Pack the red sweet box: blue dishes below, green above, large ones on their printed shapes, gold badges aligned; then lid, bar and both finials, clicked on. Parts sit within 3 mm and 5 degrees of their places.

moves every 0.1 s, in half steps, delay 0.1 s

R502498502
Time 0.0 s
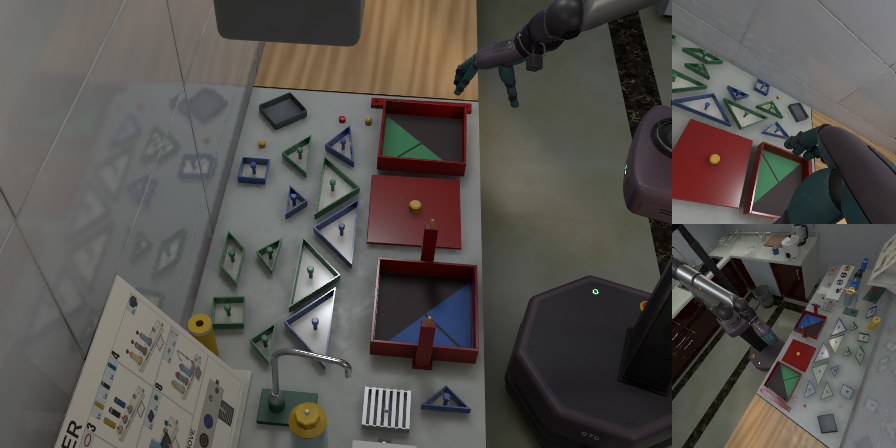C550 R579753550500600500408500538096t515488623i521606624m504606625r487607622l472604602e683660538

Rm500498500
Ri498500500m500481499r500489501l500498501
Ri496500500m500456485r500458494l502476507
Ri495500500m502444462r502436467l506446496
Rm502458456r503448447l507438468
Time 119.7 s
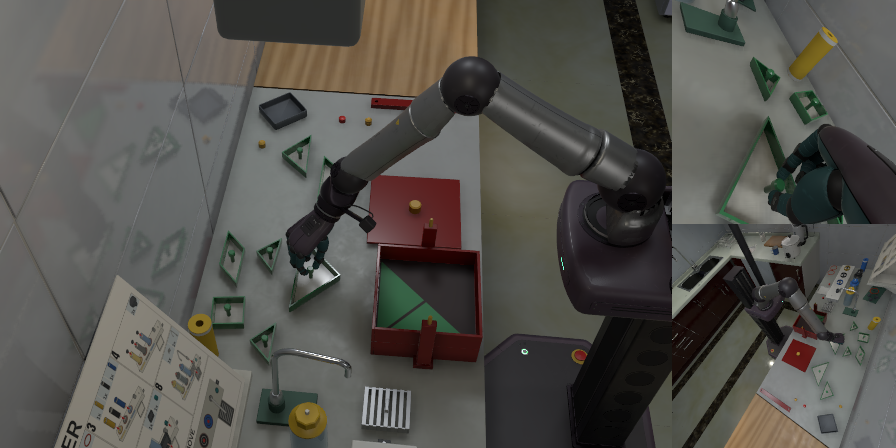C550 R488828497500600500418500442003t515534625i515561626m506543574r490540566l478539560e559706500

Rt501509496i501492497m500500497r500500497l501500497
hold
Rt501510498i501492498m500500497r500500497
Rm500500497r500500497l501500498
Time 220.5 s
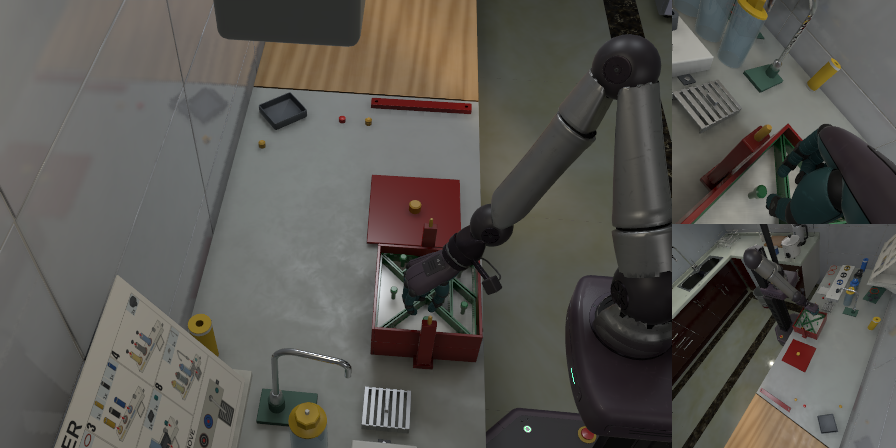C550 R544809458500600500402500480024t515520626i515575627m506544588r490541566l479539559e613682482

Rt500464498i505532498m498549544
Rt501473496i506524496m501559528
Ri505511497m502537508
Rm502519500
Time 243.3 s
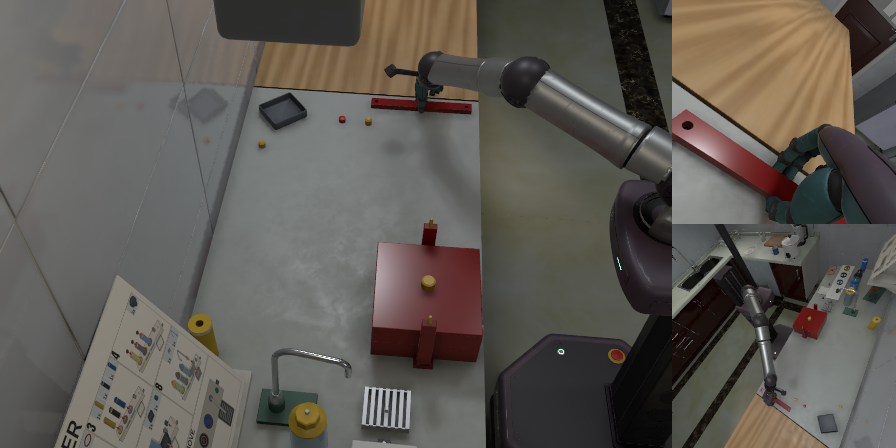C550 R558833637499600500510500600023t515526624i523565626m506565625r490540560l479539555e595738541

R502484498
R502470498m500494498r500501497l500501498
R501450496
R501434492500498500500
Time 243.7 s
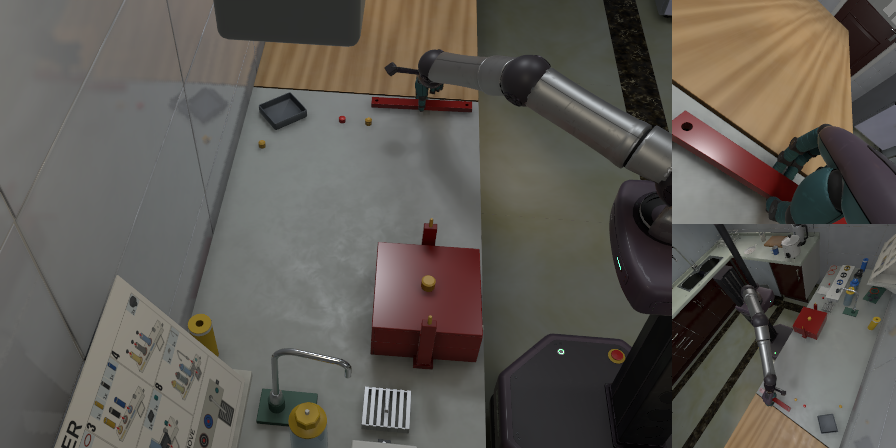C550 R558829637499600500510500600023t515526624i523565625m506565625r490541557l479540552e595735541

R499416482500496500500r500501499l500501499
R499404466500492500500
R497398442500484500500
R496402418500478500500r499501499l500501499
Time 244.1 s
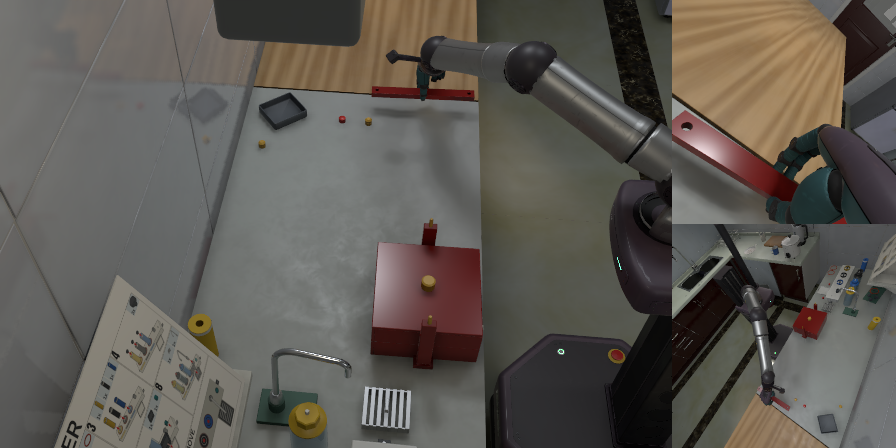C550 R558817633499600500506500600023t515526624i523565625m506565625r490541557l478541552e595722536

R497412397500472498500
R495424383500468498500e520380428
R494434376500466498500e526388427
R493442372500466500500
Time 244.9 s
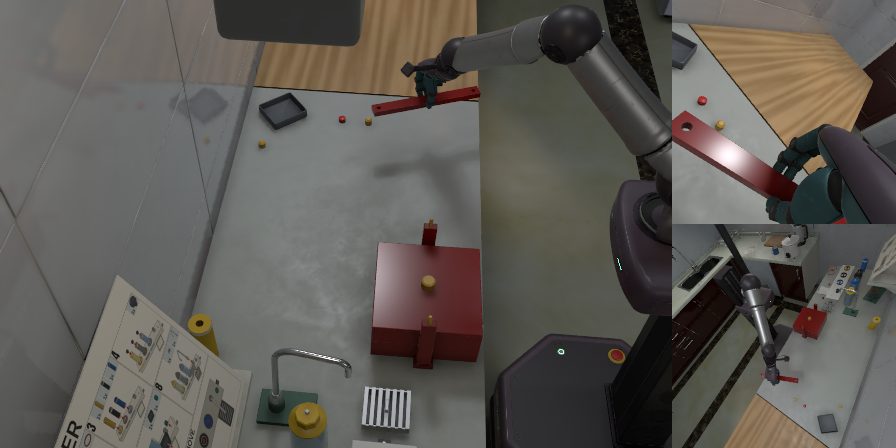C550 R555797596500600501471499596023t515526624i523565625m506565625r490542556l478542551e603688513

R494462365500464500500
R494464365500462500500
R494464365500462500500
R494466365498462498500
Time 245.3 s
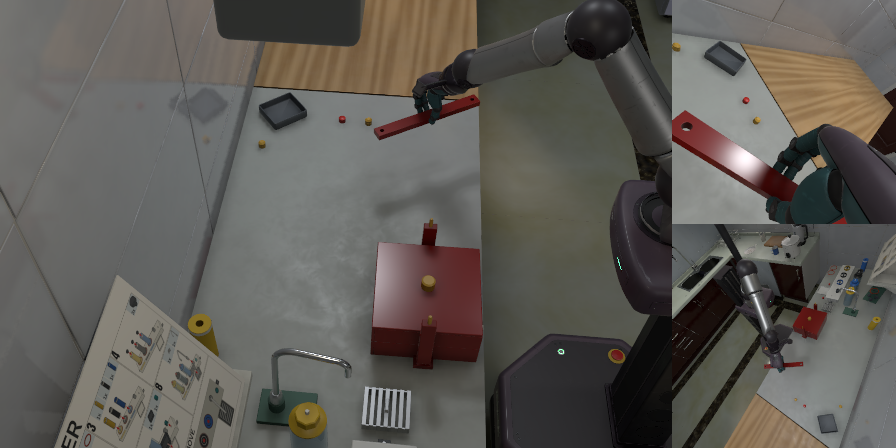C550 R554791576500600501453499588023t515526624i523565625m506565625r490542556l478542551e610679502

R494468363498464498500
R494470363498464500500
R494472363500462500500
R494472365500462500500
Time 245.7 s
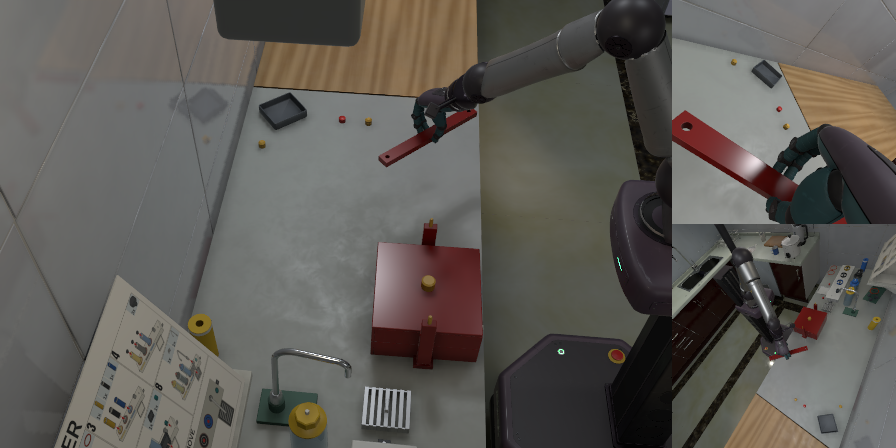C550 R553786555500600501437500577023t515526624i523565625m506565625r490542556l478542551e618671493

R494474363500462500500
R494474363498462500500
R496478363498462498500
R496478363498462498500
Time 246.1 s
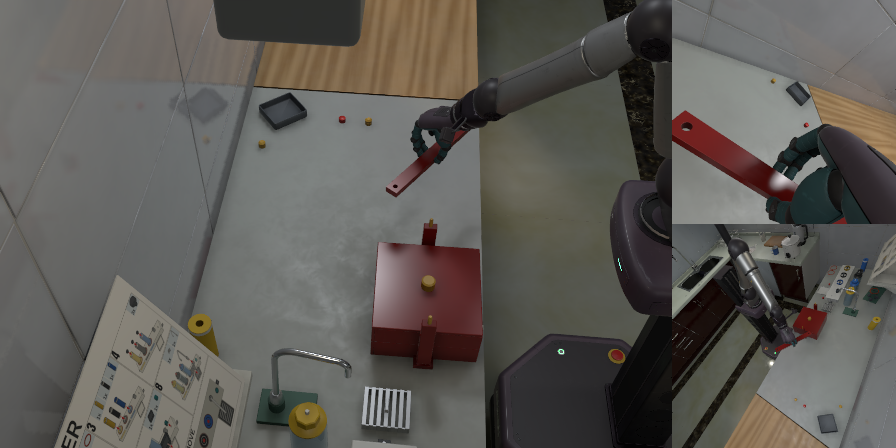C550 R551782531500600500421500561023t515526624i523565625m506565625r490542556l478542551e626667486

R496482363500462498500
R494482363500462500500
R494486361500462500500
R494488363498462500500
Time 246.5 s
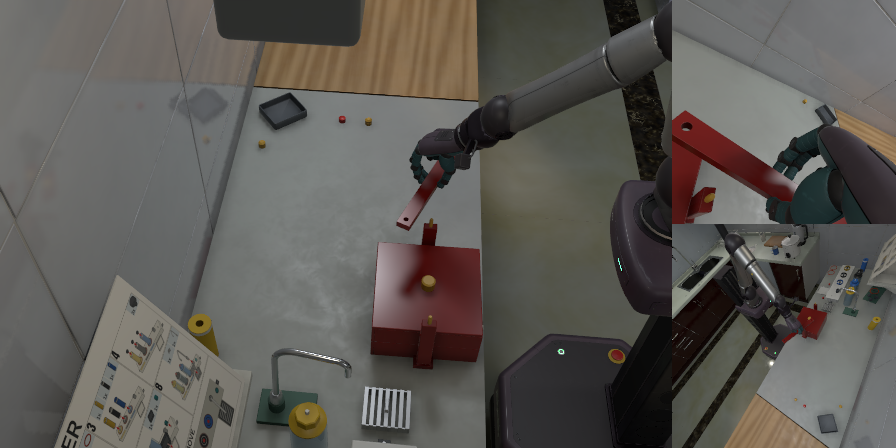C550 R550780509500600501410500543023t515526624i523565625m506565625r490542556l478542551e633664481

R496492363498462500500
R494496363498462500500
R494502363500462500500
R495510369500464500500
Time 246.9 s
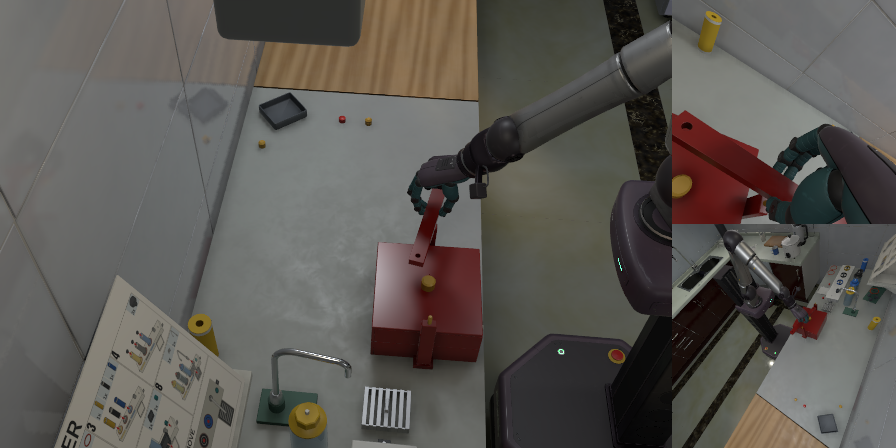C550 R548779491500600501404500527023t515526624i523565625m506565625r490542556l478542551e636664477

R497522383500468500500
R498532405498474500500
R501538435498482500500
R500538462
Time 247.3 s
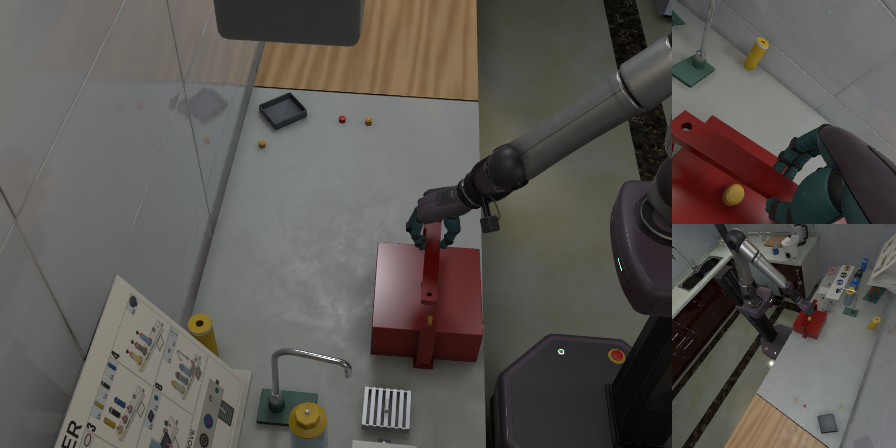C550 R547784474500600501401500511023t515526624i523565625m506565625r490542556l478542551e633665472

R501526482
R503514493500498500500
hold
hold
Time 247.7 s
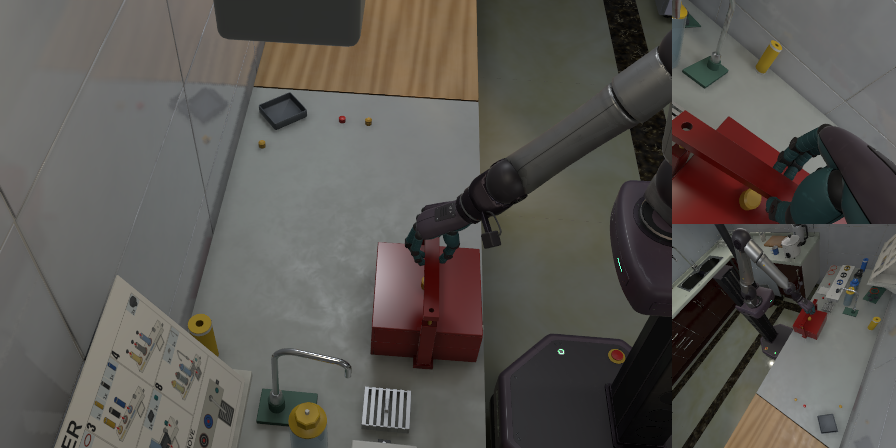C550 R547787472500600501400500509023t515526624i523565625m506565625r490542556l478542551e630666469

hold
hold
hold
R503498504m500495499r500501500
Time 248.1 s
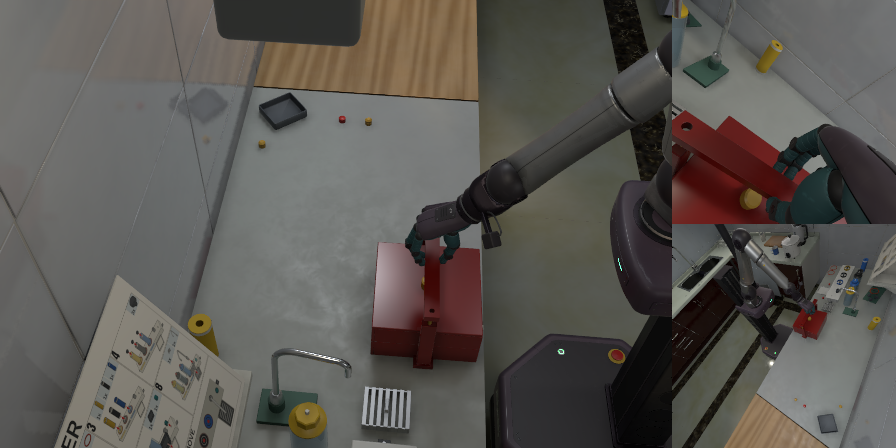C550 R547787472500600501400500509023t515526624i523565625m506565625r490542556l478542551e630667469

R503500506
hold
hold
hold
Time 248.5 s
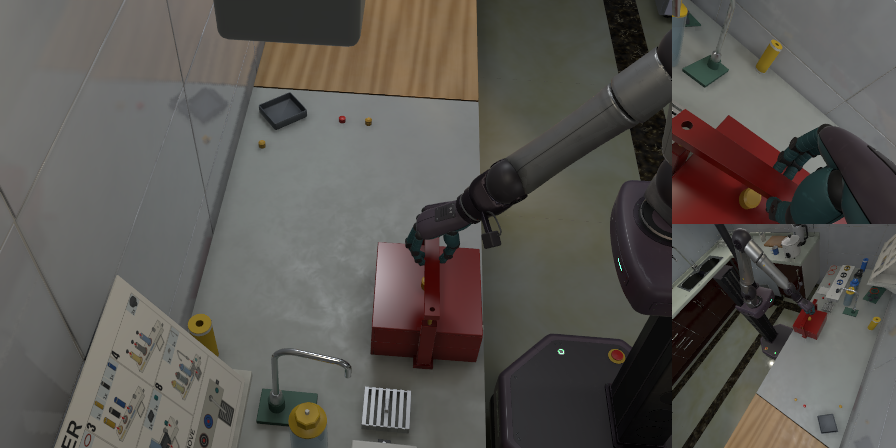C550 R547787472500600501400500509023t515526624i523565625m506565626r490543556l478542551e630667469

hold
R502500502
R502502502502502502500
R500506502503502504500
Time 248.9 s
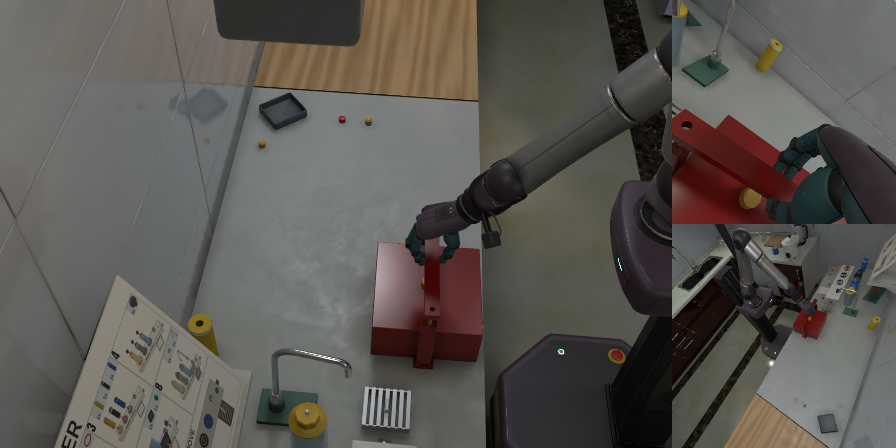C550 R547788472500600501400500510023t515526624i523565625m506565626r490543556l478542551e630667469

R502508502503502504500
R502512502
R502512502
R502514502
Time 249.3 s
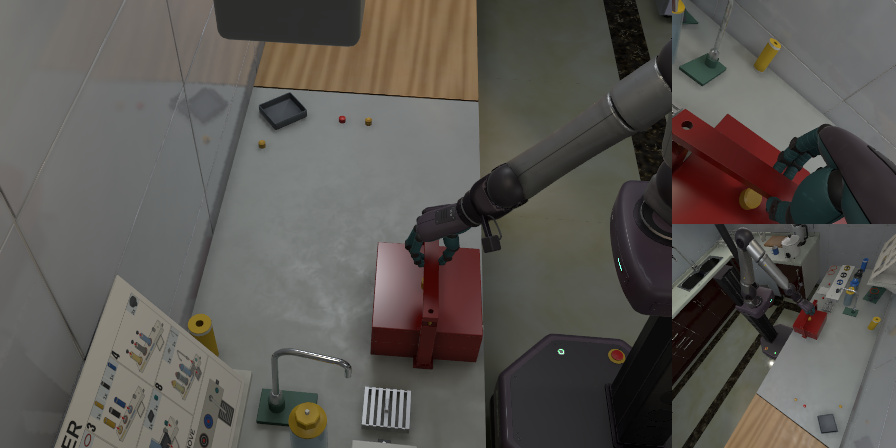C550 R547790472499600502401499510023t515526624i523565625m506565626r490543556l478542551e629668465

R502512502
R502514502
R503514504
R502512502
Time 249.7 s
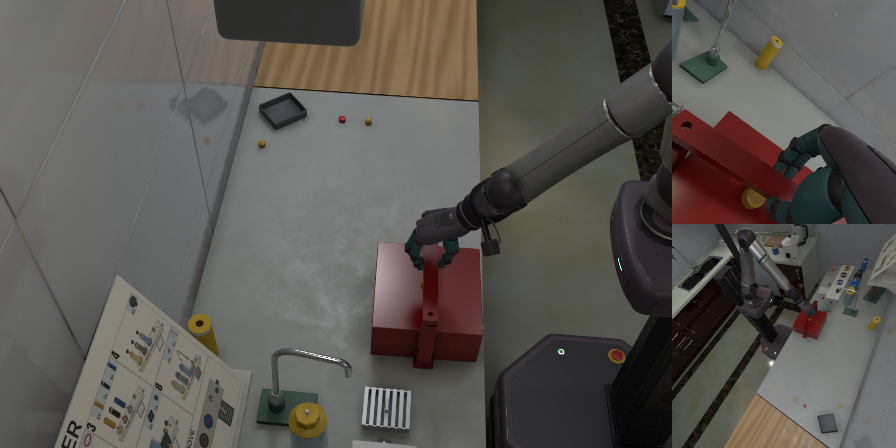C550 R547792472499600502401499510023t515526624i523565625m506565626r490543556l478542551e627669463

R502512502
R502512502
R502514502
R502514502
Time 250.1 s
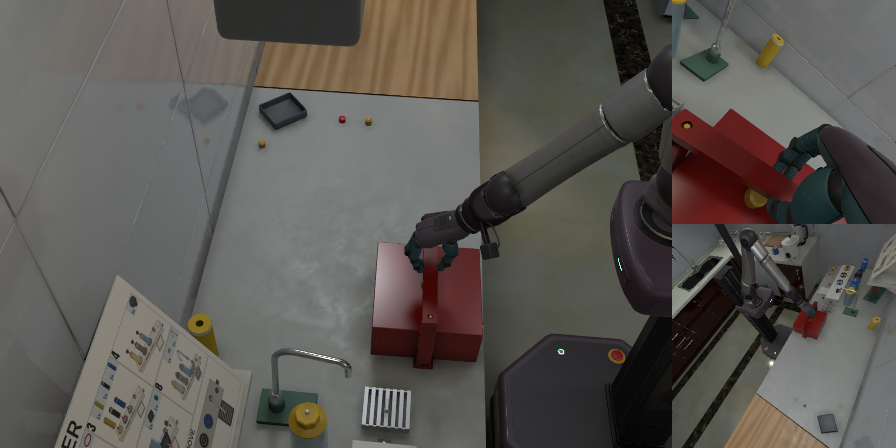C550 R547794472499600502401499510023t514526624i523565625m506565626r490543556l478542551e625671461

R502512502
R502508502
hold
R502502502
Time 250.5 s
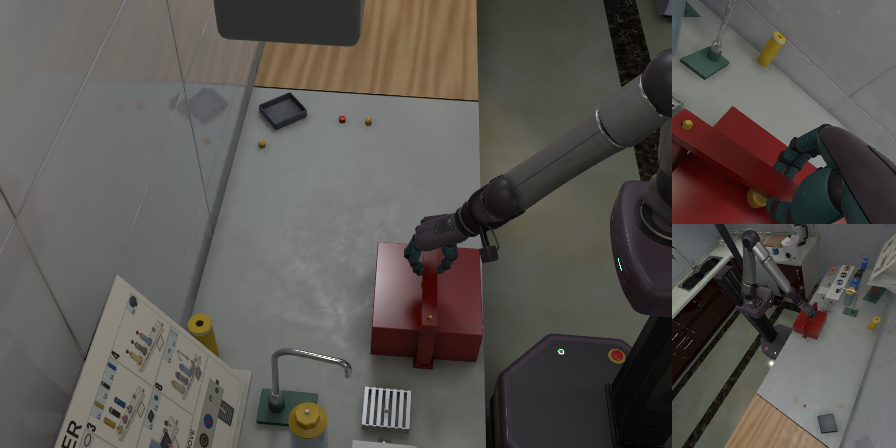C550 R547796472499600502401499510023t514526624i523565625m506565626r490543556l478542551e624671460

hold
hold
Rt501510498i499495499m500496499
R502500502t500503500i500498500m500499500
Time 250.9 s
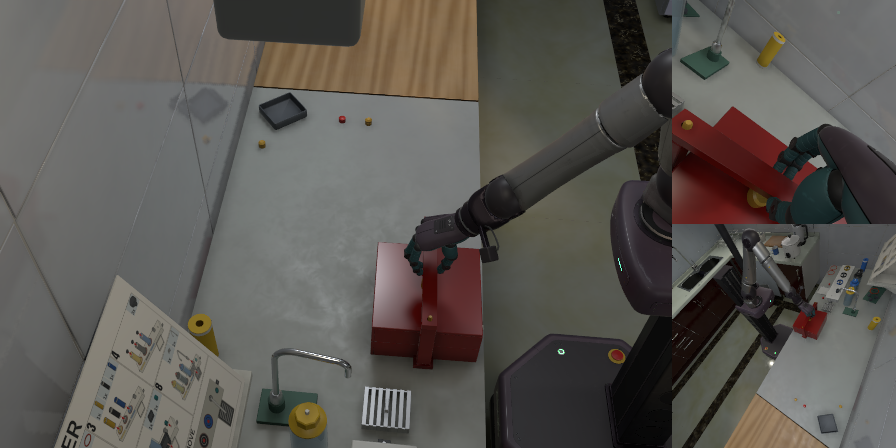C550 R547796472499600502401499510023t514526624i523565625m506565626r490543556l478542551e624672460

Rt500499500i500501500m500501500
Rt500497500i500503500m500503500
Rt500495500i500505500m500505500
Rt501494500i500508500m500508500r500500503l501498503
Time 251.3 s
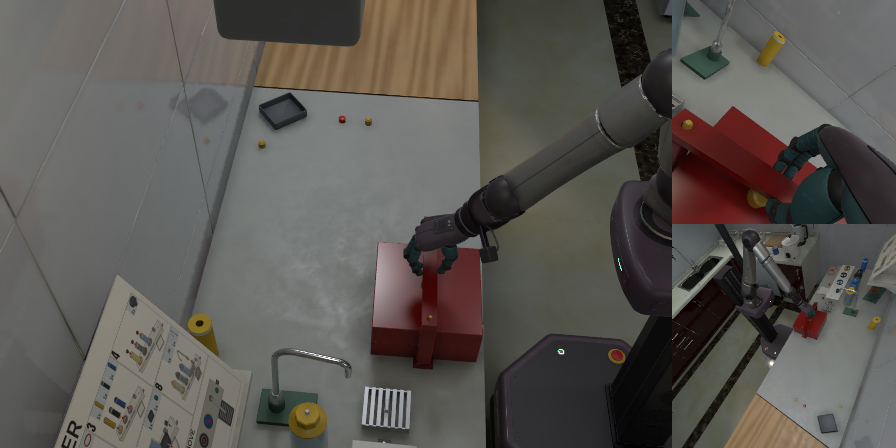C550 R547796472499600502401499510030t514523624i523568625m506568626r490543556l478542551e623672460

Rt501497500i500506500r500499504l500499503
Rm500503500r501497505l501498506
Rr500498506l500499503
hold
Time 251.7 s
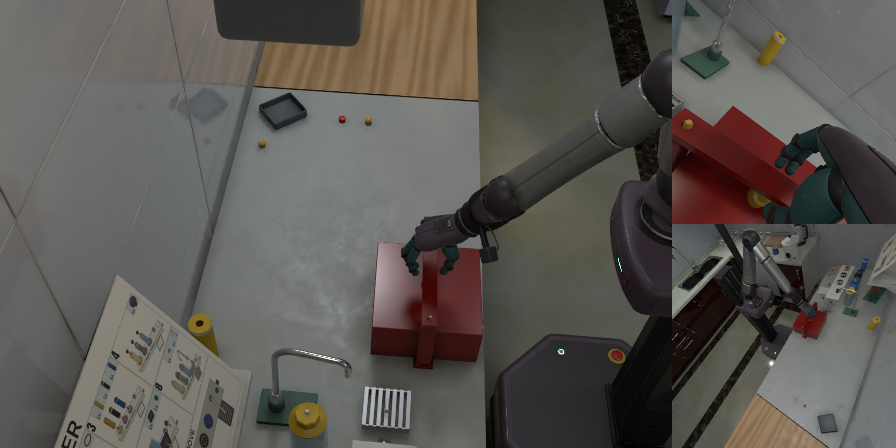C550 R547796472499600502401499510039t515520624i523573625m506574626r490540562l478540556e623672460

Rm500500499r500501503l500500502
Rr500500502
Rr500500502
Rt500497501i500505501m500496498l501499501
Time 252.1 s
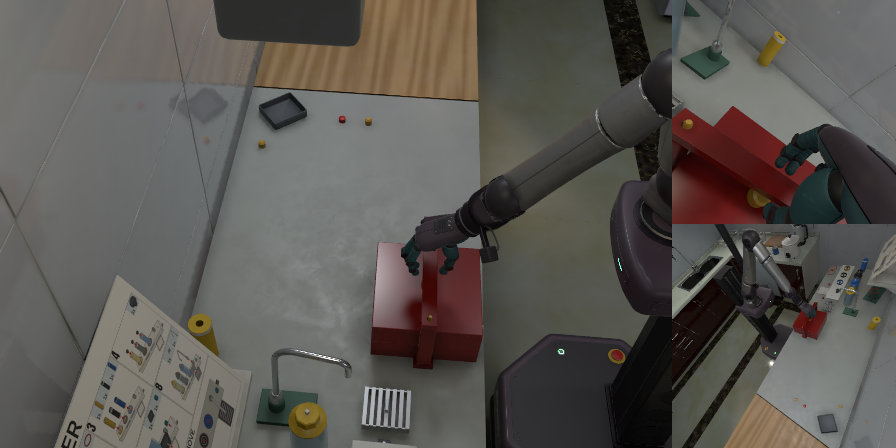C550 R547796472499600502401499510039t515520624i523573625m506574625r490540565l478540558e624672460

Rt500487502i498515502m499483488
Rt500476500i495525500m499471468
Rt500473498i493525498m500476458l500500501
R507500503t500480497i494517496m500482463
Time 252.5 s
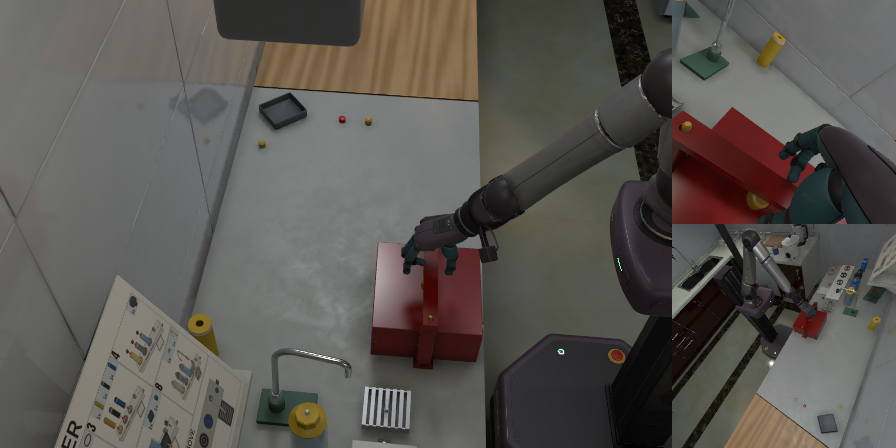C550 R547796472499600502401499510063t515494625i518601625m505544588r490540566l479539559e623672460

Rm501497480
Rm500499492
Rm501500496
Rt500501500i499499501
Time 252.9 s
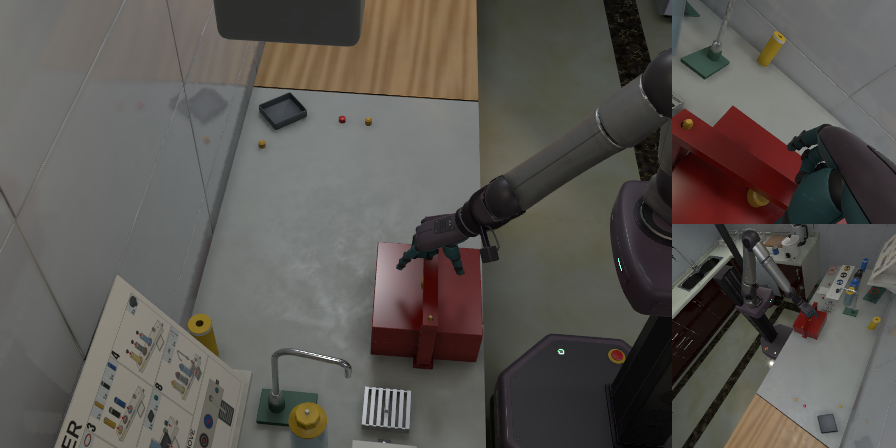C550 R547796472499600502401499510071t515488623i516605623m506543575r490540566l478539559e624672460

R499486504t500511501i499481502
R495464505t500514501i499482502
R474448516t500514501
R444442534t500512500i500490500
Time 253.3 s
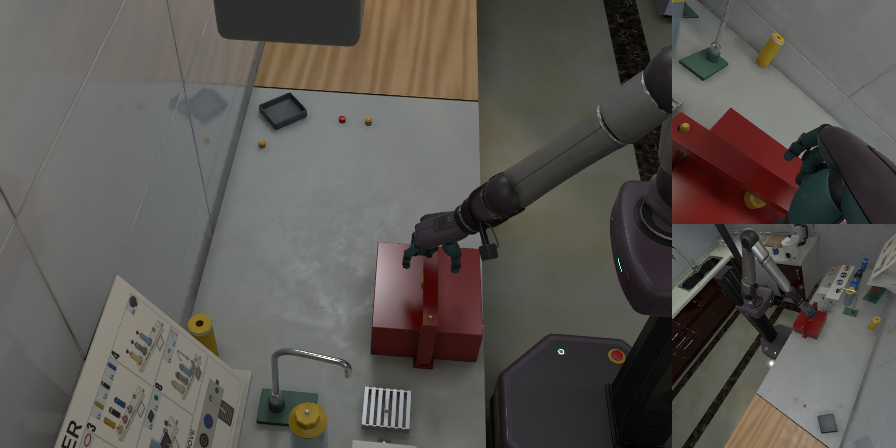C550 R546792473499600502401499510049t515501624i515588626m507544575r490540566l478539559e626670464

R417458555t500513500i500489500
R397482568t500513500i500489500
R400506565t500512500i500488500
R415518555t500510500i500488500
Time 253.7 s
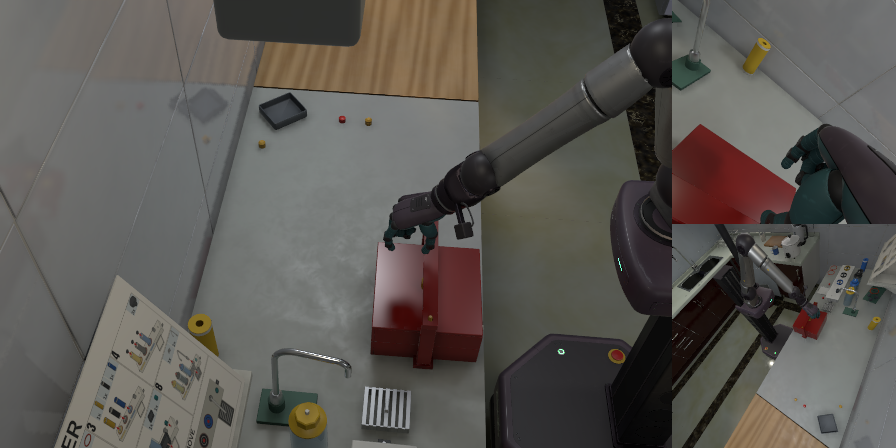C550 R532788482499600502401499510028t515516625i515575626m507544575r490540566l478539559e619671478

R443518539t500509500i500493500
R471512522t500502500
Rt500503499i501493498m500500499r500500499
Rt500504500i500498500r500500499
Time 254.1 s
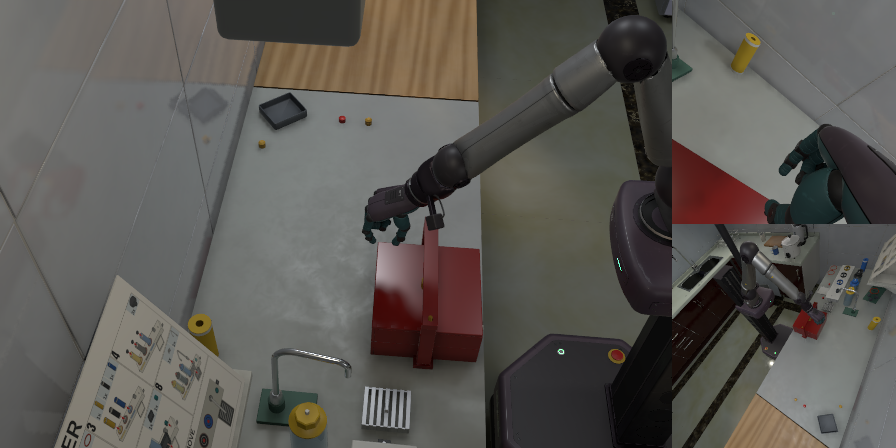C550 R525791486499600502401499510016t515524624i515565625m507544574r490540566l478539559e613674483

Rt501504499i501495499
Rt501508499i501493499m500500498r500500498l501501498
Rt500501500i500501500m499500501r500500501l501500500
Ri499504501r500500501l500500501 B501497500
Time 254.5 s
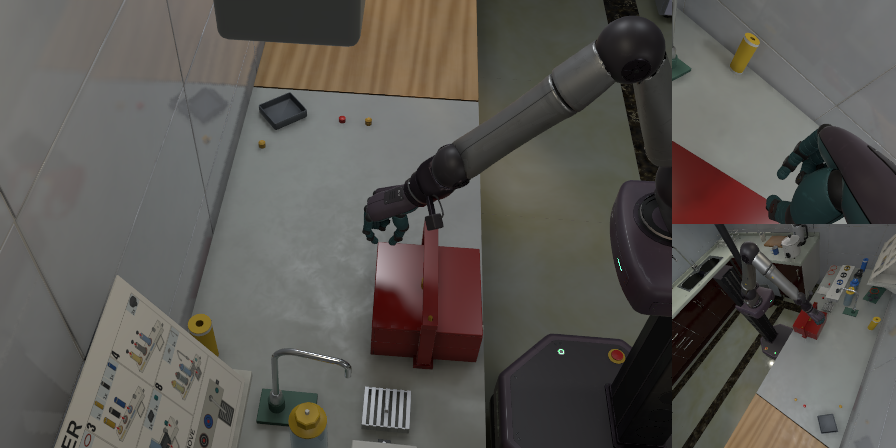C550 R524791486499600502401499510009t516529624i516562625m506543573r490540565l479539559e613674483

Ri499506501 B504490500
B507479500
B511467500
B514457499
